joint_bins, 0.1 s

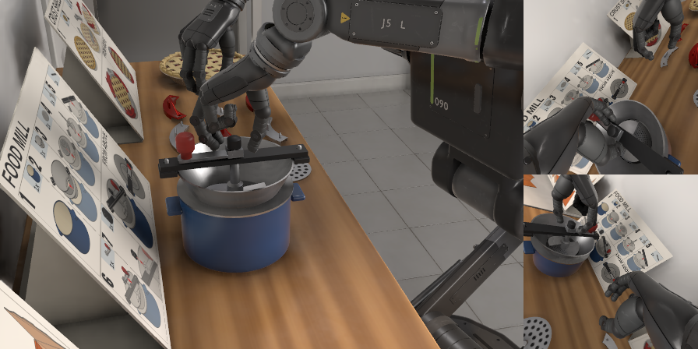R joints 123 54 -89 112 -92 75 -139, 499 -184 172, 0 1 -100, 94 34 0, 34, tips 15 22 124, 24 71 126, 6 71 125, -10 40 66, -21 40 59. L joints 133 27 -110 87 113 -53 12, 560 37 174, -1 0 -100, -71 70 0, 38, tips 15 -20 124, 24 -74 125, 6 -74 125, -10 -42 59, -22 -41 54. Torso joints 191. Base. Camera 886 750 556, -40 -78 -49, -89 46 0

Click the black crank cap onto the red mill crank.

128 128 128 128 128 128 128 92 128 128 128 128 128 128 128 128 128 128 128 128 128 128 128 132 128 128 127 132 125 127 125 128 127 128 128 129 128 129 131 128 128 128 128 128 128 128 129 128 128 128
